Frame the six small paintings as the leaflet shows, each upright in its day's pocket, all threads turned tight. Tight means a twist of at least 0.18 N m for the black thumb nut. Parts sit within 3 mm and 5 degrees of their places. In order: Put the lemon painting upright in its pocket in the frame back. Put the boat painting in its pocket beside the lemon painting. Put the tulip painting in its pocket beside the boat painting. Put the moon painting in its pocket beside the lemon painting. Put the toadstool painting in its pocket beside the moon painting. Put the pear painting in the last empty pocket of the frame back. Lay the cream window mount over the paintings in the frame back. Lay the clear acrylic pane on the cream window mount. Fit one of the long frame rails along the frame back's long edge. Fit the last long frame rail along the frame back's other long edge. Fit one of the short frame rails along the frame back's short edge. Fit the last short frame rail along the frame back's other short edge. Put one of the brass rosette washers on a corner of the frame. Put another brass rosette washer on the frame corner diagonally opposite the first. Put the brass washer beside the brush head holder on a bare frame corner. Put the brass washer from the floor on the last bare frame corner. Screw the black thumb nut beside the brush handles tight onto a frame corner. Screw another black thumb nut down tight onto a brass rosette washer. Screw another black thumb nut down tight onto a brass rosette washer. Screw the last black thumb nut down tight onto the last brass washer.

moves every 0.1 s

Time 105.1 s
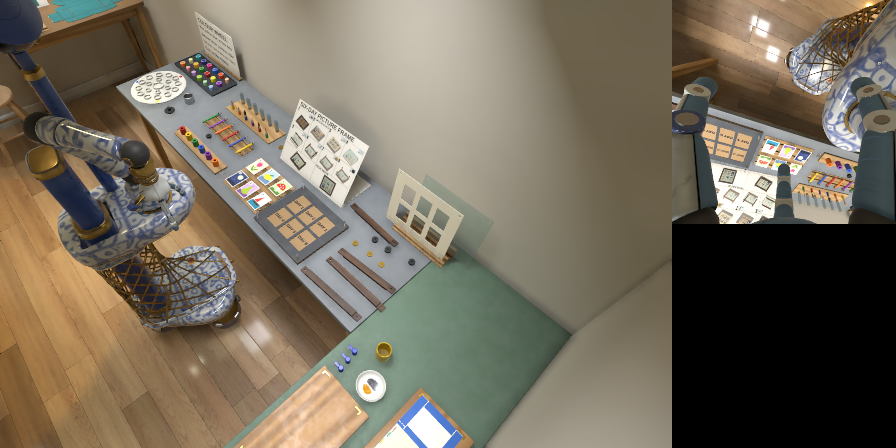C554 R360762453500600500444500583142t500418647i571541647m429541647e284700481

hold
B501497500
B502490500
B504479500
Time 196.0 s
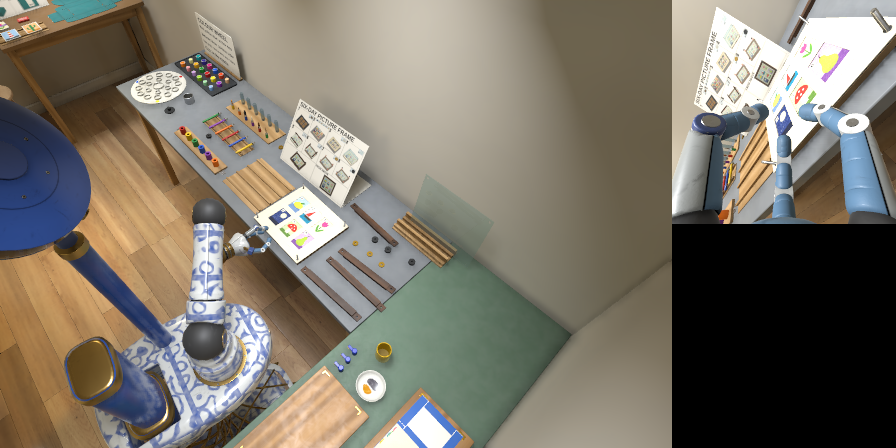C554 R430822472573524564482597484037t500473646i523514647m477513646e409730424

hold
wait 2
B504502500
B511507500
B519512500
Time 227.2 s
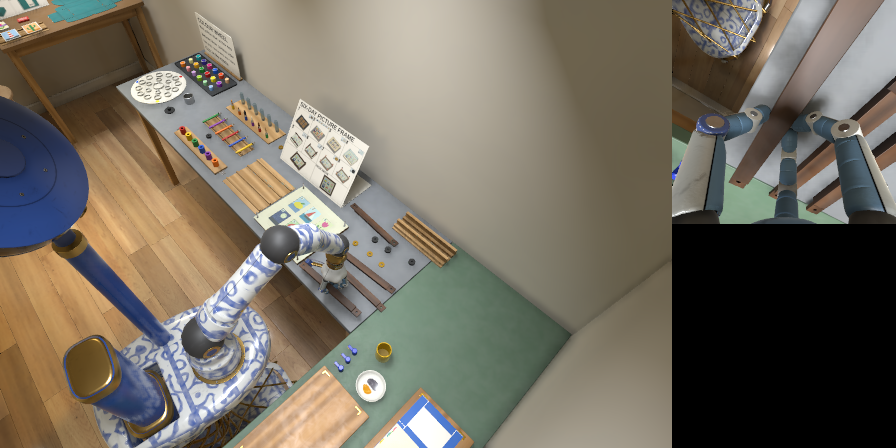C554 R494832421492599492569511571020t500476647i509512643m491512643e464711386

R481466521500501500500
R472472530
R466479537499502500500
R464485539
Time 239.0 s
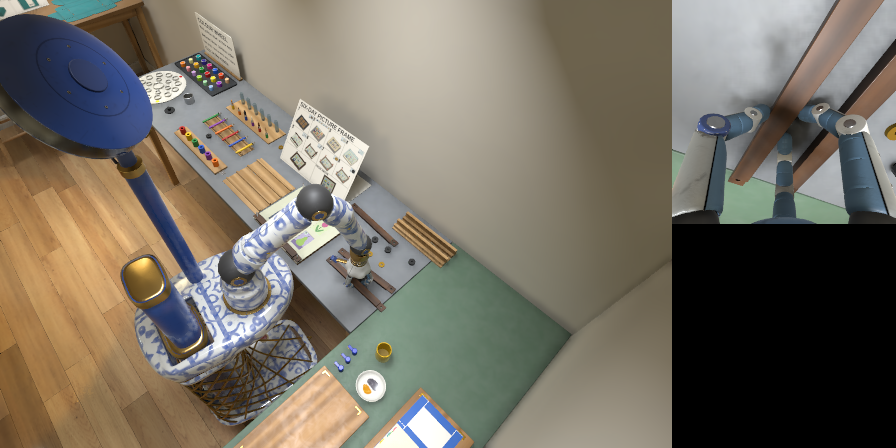C554 R519840430499600499573501569032t500475648i520513647m480513648e485705415

R500501500497500503500t500506497i495496497m506495496
R500502500497500503500t500512494i490491493m512490492
R501501500497500503500t500517492i487488491m517487490
R500501500497500503500t500517492i489489492m513488492
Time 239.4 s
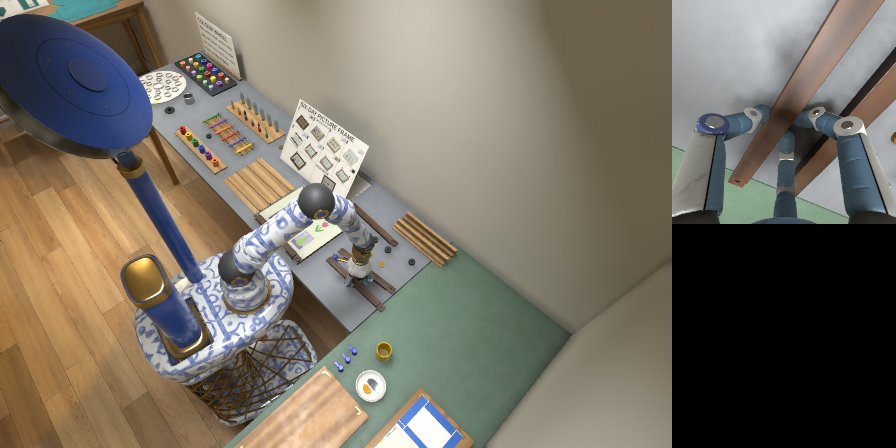C554 R519841430495600495573507568024t500475647i514512644m488512644e486707417

R501501501498500502500t500518492i487489492m513489492
R500501501498500502500t500518493i490490494m510489494
hold
R500500500499500501500i494489496m506488496
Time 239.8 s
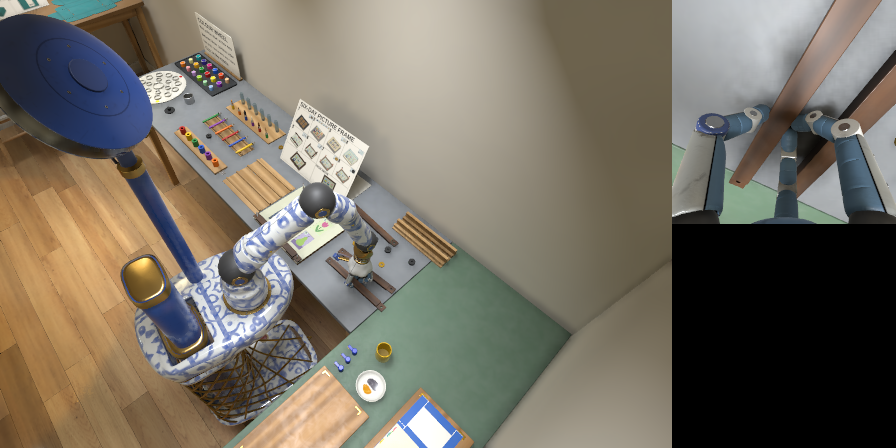C554 R518841430492599492572511568020t500475647i510512642m492512643e487708419

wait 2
Rt500518492i496489496m504487495
hold
R500499500
R500490500i497488496m503487495
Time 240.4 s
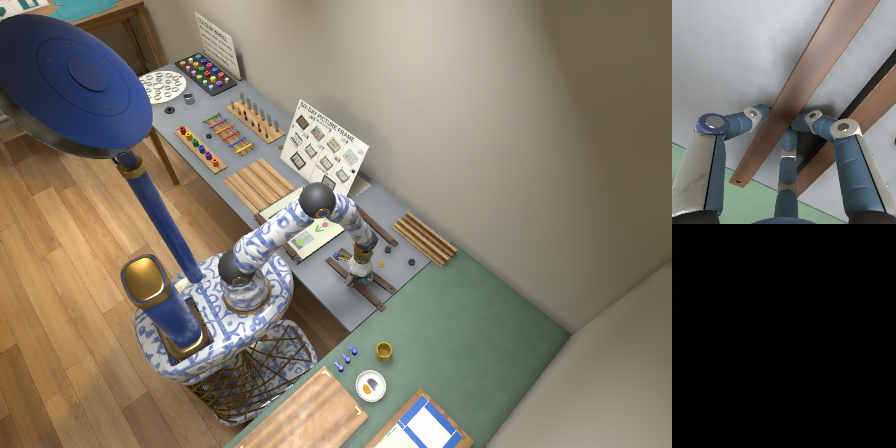C554 R519840430492599492572511568020t500475647i510511643m492511643e486708419

R499479501
R496472508i497487496m502486495
R494470519
R490474533
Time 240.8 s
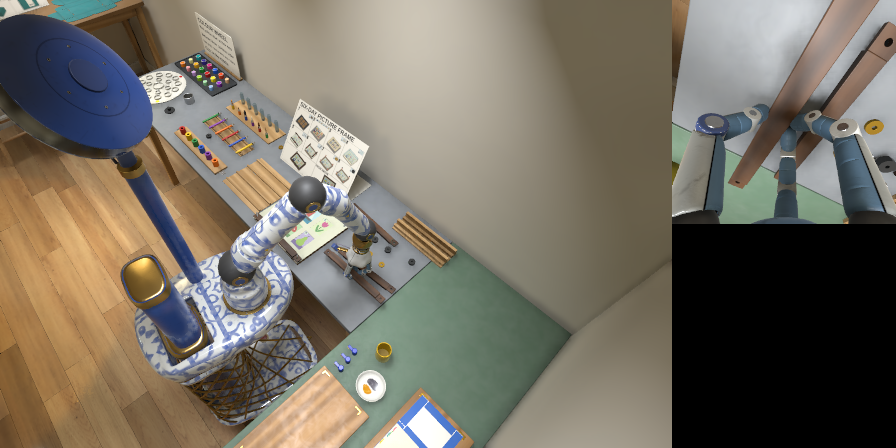C554 R517829435492599492572511568019t500474647i509511643m492511643e480702419

R485479543t500519492i498488496
R483484549
R482487551500501501500i499487497m501486496
R481490552
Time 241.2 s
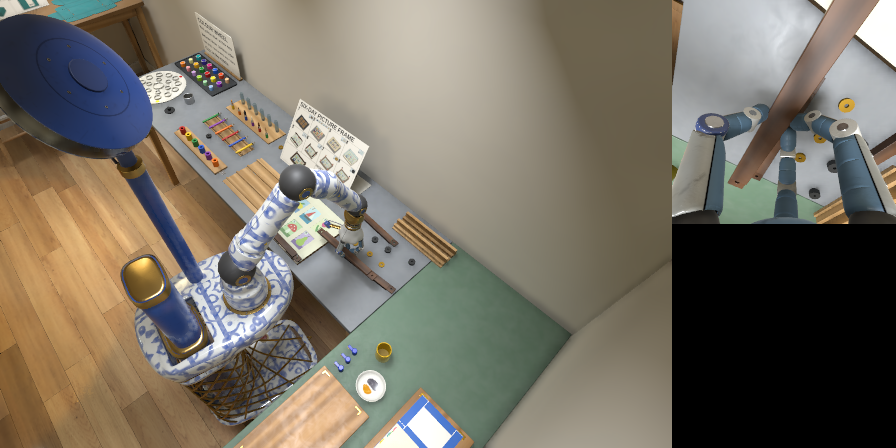C554 R510823455492599492573511567019t500474647i510510643m492511643e473699427

R481491552
R482493551
R482494551500501500500
R481496552t500520491i500487496m500486496
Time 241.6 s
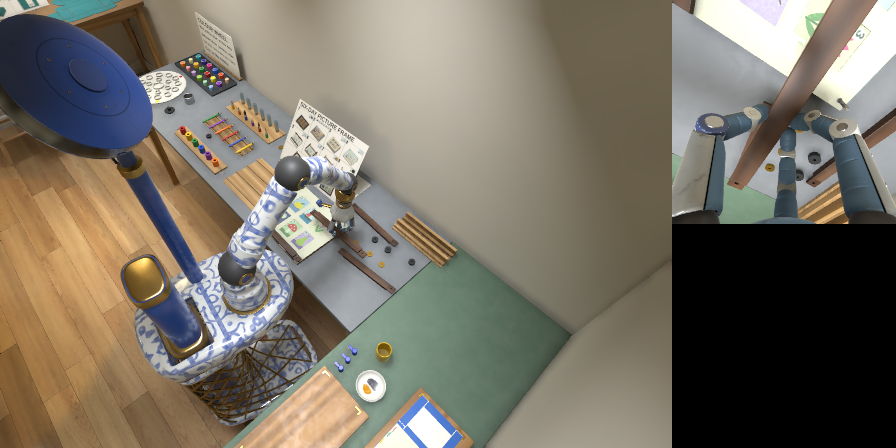C554 R502820477492599492574512567019t500474647i510510643m492510643e469701437

R481496553
R481497552
R482498552
R482501552501501500500i501487497m499485497
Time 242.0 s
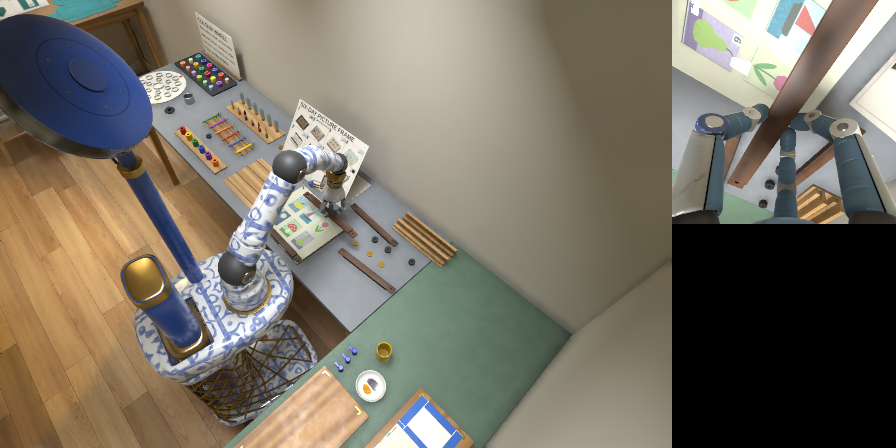C554 R494819499492599492574512566019t500474647i510510643m492510643e466707448

R482503551
R483507547
R485511540
R490515527t500519492i493492494m508491493
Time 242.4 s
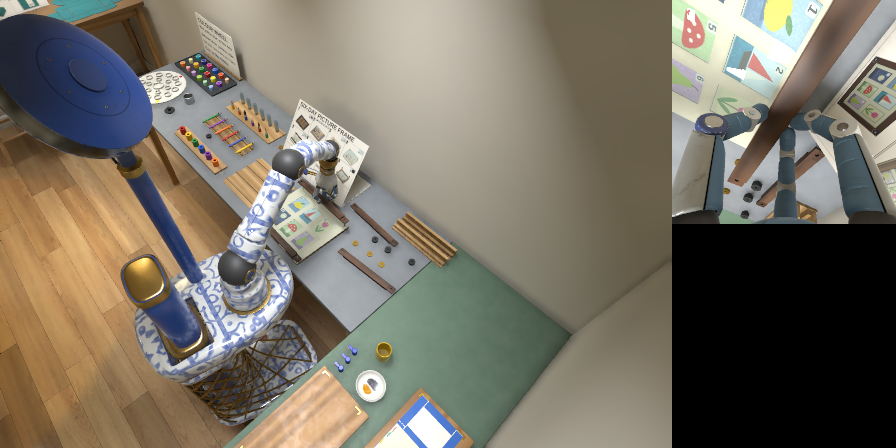C554 R487822518492599492574512566020t500474647i510510643m491510643e464716459

R495516513
R499511504
Ri495491495m506489494
Ri495490496m504489496
hold
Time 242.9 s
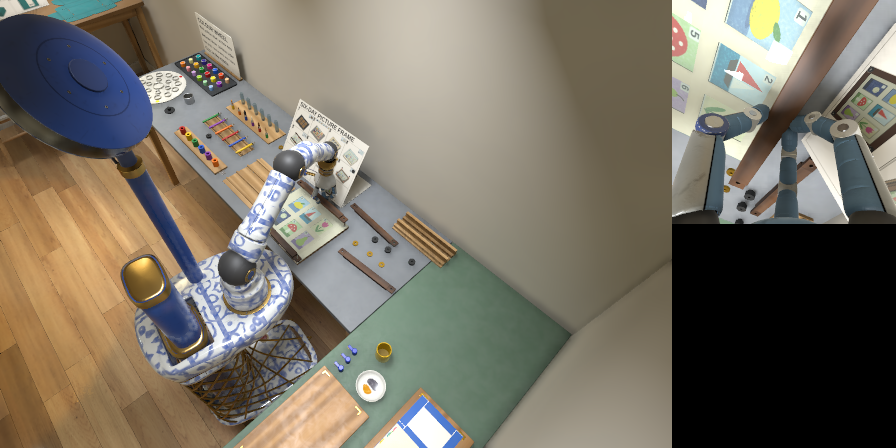C554 R486826520492599493574511566019t500474647i508511642m493511642e464720462

hold
hold
R501500500500501500500
R503501501i496489495m504488495
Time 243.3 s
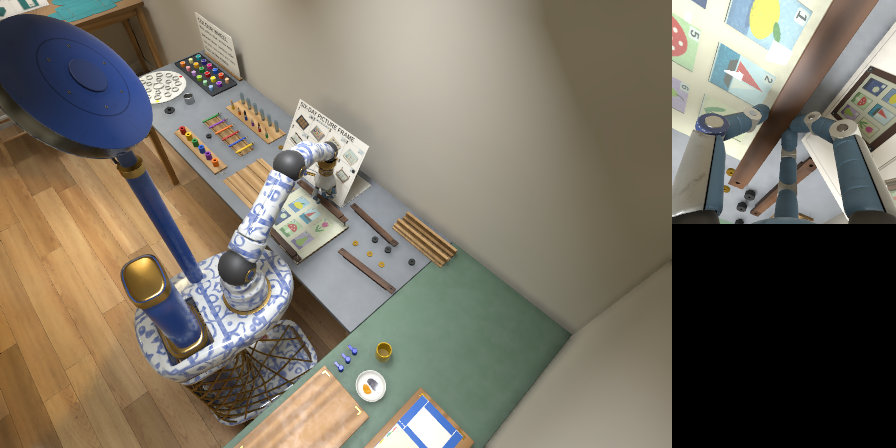C554 R486826520492599493575511566018t500474647i508511642m493511642e464720462

R505503501501502500500
R505504501
R503504501501501500500
R501504501i497489496m503487496
